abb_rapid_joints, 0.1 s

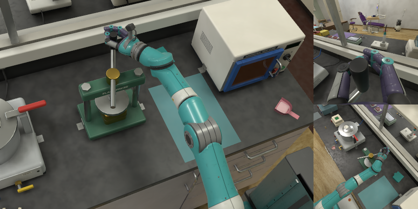R joints 89 52 48 86 31 -16, 171 -717 1192, 46 -88 -13, -89 -46 0, 0, tips 0 2 117, 10 1 122, -10 1 122. Torso joints 566. Camera 476 98 2157, -30 -44 -84, -91 40 12
MoveAbsJ [89.2,51.8,48.3,86.0,30.8,-15.6], vmax, fine, tool0;
g_MoveTo 0.0;
Set_thumb [0.0,2.2,116.9];
Set_index [9.7,1.5,122.0];
Set_middle [-9.7,0.9,122.0];
Set_torso [565.8];

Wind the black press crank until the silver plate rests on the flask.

MoveAbsJ [93.8,42.9,64.8,94.0,37.1,-30.0], vmax, fine, tool0;
Set_thumb [0.0,-2.5,118.1];
Set_index [9.7,7.5,124.0];
Set_middle [-9.7,6.9,124.5];
